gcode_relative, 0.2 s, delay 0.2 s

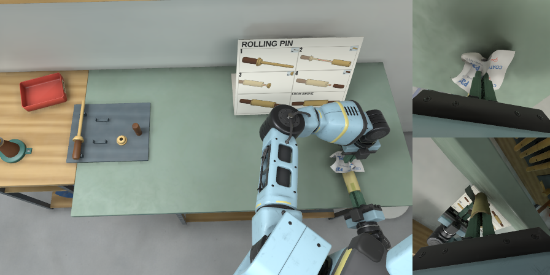R 423 110 42, 71 68 -18, -46 25 -85, 7. L 499 181 55, -14 -14 -98, 69 -73 1, 4. Base. Camera -76 362 1097, 29 23 -93, 63 -78 0

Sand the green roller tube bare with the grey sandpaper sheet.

T1 G91 G1 X0.0 Y-0.5 Z-0.7 A1.0 B0.6 C0.0 S22.0
T2 G91 G1 X-26.5 Y-25.8 Z7.6 A0.0 B0.0 C0.0 S6.2
